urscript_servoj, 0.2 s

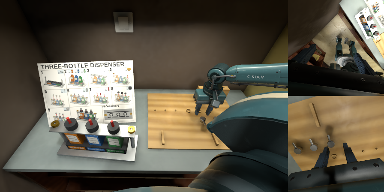R joints 64 102 -88 111 -93 67 45, 284 -510 81, 0 1 -100, 58 81 0, 40. L joints -10 141 48 90 -36 110 -142, 331 253 542, 0 0 -100, 0 -100 0, 110. Torso joints 463. Base. Head -35 41. Camera 98 -49 549, 61 -43 -66, -58 -82 0
servoj([1.1256, 1.7808, -1.5346, 1.9308, -1.6232, 1.1639, 0.7802]) # right
rq_move(162) # right
servoj([-0.1741, 2.4551, 0.8383, 1.5752, -0.6205, 1.9226, -2.4776]) # left
rq_move(0) # left
set_torso([0.463])
set_base([0.000, 0.000, 0.0000])
set_head([-0.6137, 0.7212])

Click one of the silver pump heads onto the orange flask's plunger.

servoj([1.1017, 1.7787, -1.5595, 1.8692, -1.6157, 1.1190, 0.7303]) # right
set_base([0.000, 0.000, 0.0004])
set_head([-0.6113, 0.7200])
